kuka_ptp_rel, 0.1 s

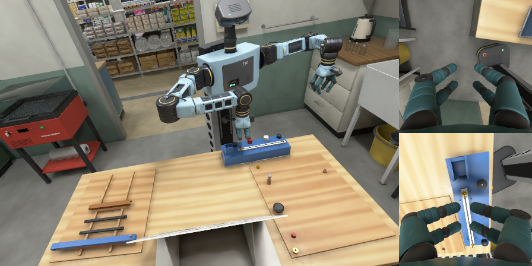R joints 89 55 -92 132 -93 88 106, 349 -154 145, 0 -1 -100, -88 48 0, 13, tips 19 -15 109, 19 14 109, -19 15 109, -19 -15 109. L joints 101 87 -87 126 -81 101 -66, 362 341 234, 0 0 -100, -26 -96 0, 29, tips 19 23 131, 19 -23 131, -19 -22 131, -19 22 131. Torso joints 716. Base. Camera 968 -609 770, -75 29 -60, 46 88 -14

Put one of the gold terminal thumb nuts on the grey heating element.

R: PTP_REL {A1 -0.01, A2 0.14, A3 0.00, A4 0.06, A5 -0.01, A6 -0.03, A7 -0.08}
R: GRIP(12.5)
L: PTP_REL {A1 0.03, A2 -0.07, A3 0.02, A4 0.06, A5 0.02, A6 0.03, A7 0.13}
SET_base({forward -0.5, left 0.9, turn_left -2.50})
